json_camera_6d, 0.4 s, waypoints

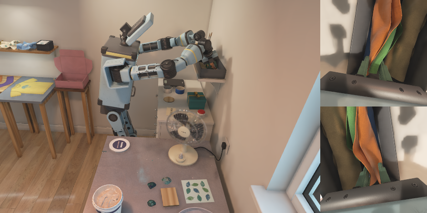R 390 -281 1658, 44 66 61, 89 -39 -23, 27. L 391 -364 1798, 44 85 28, -89 38 24, 27. Base. Camera 1129, 6 -85 -52
{"right": {"position": [0.390, -0.281, 1.658], "rotation": [-0.083, -0.643, 0.762, 0.892, -0.388, -0.230], "gripper": 0.027}, "left": {"position": [0.391, -0.364, 1.798], "rotation": [-0.094, 0.358, -0.929, -0.894, 0.380, 0.237], "gripper": 0.027}, "base": [0.000, 0.000, 0.000]}

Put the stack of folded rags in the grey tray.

{"right": {"position": [0.351, -0.353, 1.614], "rotation": [-0.081, -0.643, 0.762, 0.894, -0.385, -0.230], "gripper": 0.027}, "left": {"position": [0.351, -0.437, 1.754], "rotation": [-0.093, 0.357, -0.929, -0.895, 0.379, 0.235], "gripper": 0.027}, "base": [0.000, 0.000, 0.000]}
